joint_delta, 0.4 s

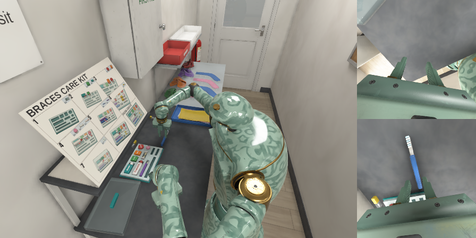R joints 98 77 -86 124 -127 106 -59, 429 -348 57, 0 0 -100, -95 31 0, 30. L joints 99 47 -73 130 140 -126 66, 409 170 124, -2 -2 -100, -88 -47 2, 50. Torso joints 192. Base. Camera 400 583 887, -6 -80 -60, -100 7 0

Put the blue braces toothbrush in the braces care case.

R497505498501499497497500 L500500500500500500500500 B500500500
